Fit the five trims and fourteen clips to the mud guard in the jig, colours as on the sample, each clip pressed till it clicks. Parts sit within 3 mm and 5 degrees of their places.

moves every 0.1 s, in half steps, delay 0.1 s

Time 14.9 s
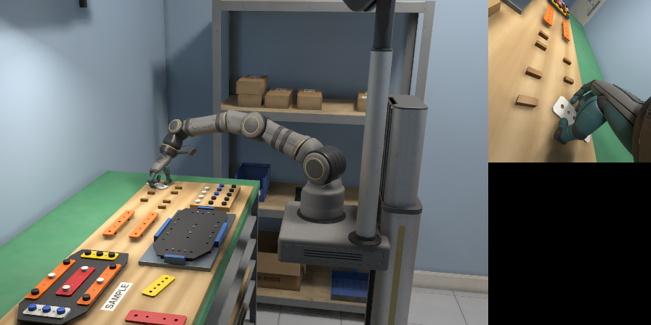C516 R426644656500600499434500425020t514517590i514561591m505536562e510586642

Rt501500500i500498500
Rt500499499
Rt500503499i501496499m500500498
Rt500505499i501494498m500500497
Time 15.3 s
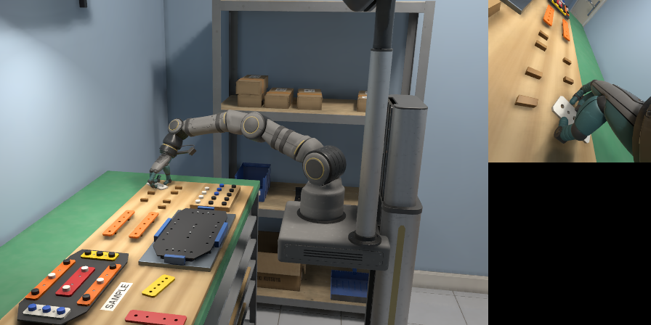C516 R426644656500600499434500425018t514517590i514559591m505536562e510586642

hold
Rt500507498i501492498m500500497
hold
Ri501492497m500500497
hold
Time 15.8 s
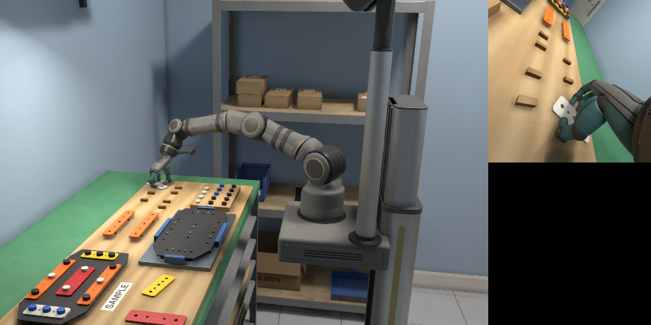C516 R426644656500600499434500425018t514517591i514559592m505537558e510586642

hold
R500466500m500500498
R504438492500498500500
R513432456500494500500
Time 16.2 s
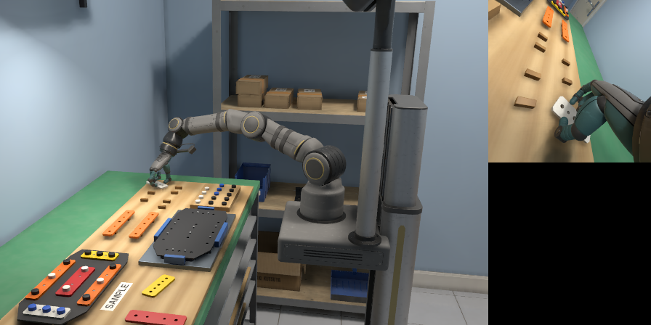C516 R426641656500600499434500425018t514517591i514559592m505537555e510586642

R525452415500488500500t500507497m500501498
R536472385500486500500
R540484377500484500500
R540488375500484500500
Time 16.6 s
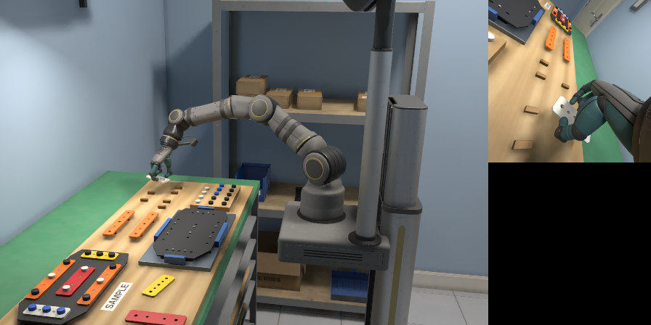C516 R431633641500600500439500421018t514518591i514559592m505538553e515571639

R540490375500484500500
R540492375500484498500
R538494375500484498500
R538496375500484500500
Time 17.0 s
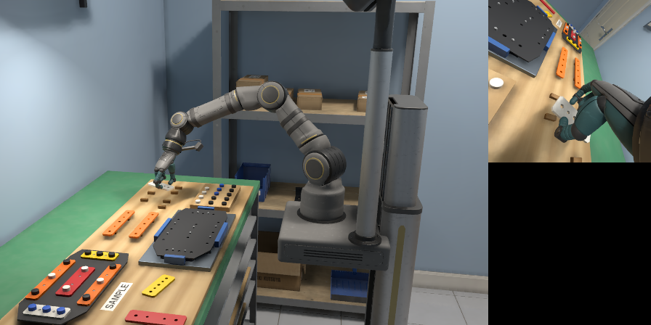C516 R438631618500600500447500415018t514518591i514559592m505538553e521559632

R538496375500484500500
R538496375498484500500
R538496377498484498500
R538498377500484500500
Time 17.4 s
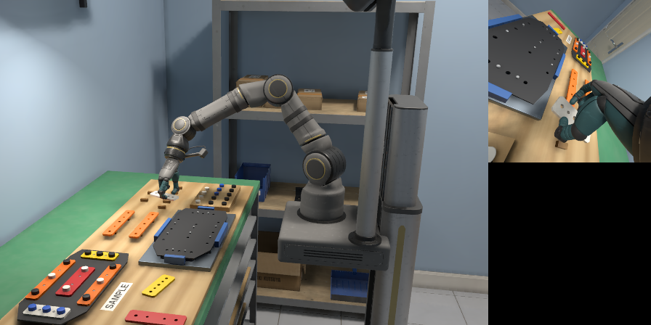C516 R444630595500600500456500410018t514518591i514559592m505538553e525553624

R538498377500484500500
R538500377500486500500
R538500377498486500500
R538502377498484500500
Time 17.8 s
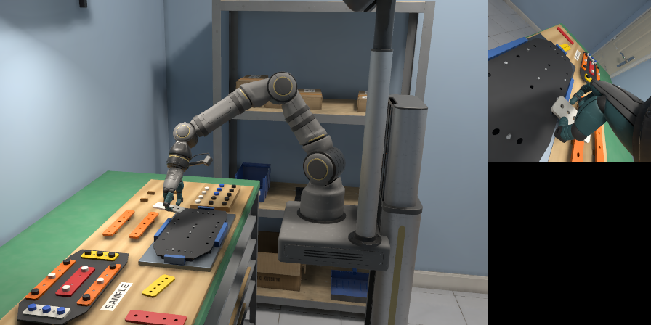C516 R451630572500600501465501406018t514518591i514559592m505538553e526550618

R538502375500484500500
R538504377500484500500
R538504377500484500500
R536506381498486500500
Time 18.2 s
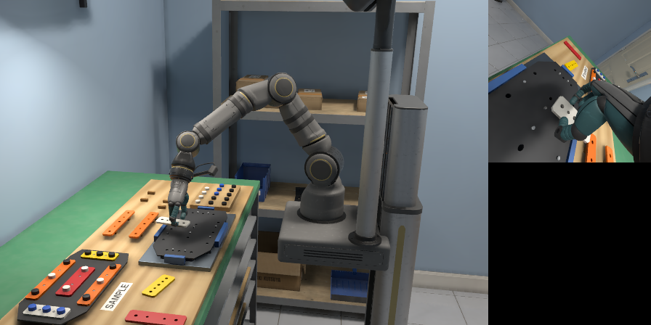C516 R458631549500600501474501403018t514518591i514559592m505538553e524550611

R534508387498486500500
R529510405498488500500
R524512427500490500500
R513512458
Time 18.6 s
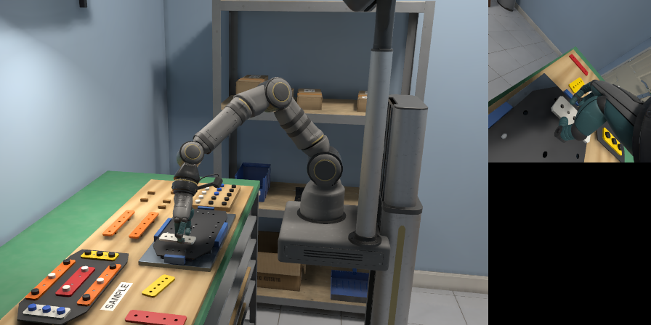C516 R464633529500600500483500402018t514518591i514559592m505538553e520553603

R505512484
hold
hold
R500500502
